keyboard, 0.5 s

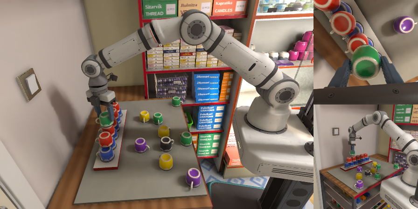R -235 445 635, 1 100 0, 90 -1 -43, 55. Base. Camera 1441, -2 53 85, 100 4 0

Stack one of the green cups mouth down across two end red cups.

> a6 s8 e3 x10
